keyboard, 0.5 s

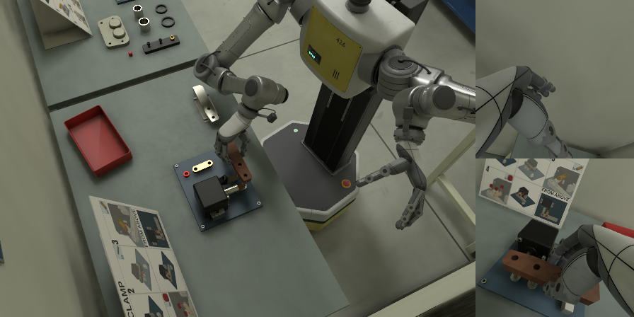R 24 1157 650, 13 95 -28, -91 0 -42, 30, tips 15 27 134, 25 73 136, 6 74 135, -12 74 131. L 338 841 360, -71 45 -55, -66 -15 73, 104, tips 9 10 133, 25 -112 135, 6 -113 135, -11 -113 131. Base. Camera 1282, 2 87 49, 100 -3 0

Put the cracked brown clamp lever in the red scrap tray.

R> r10 x15 thumb -1 0 0
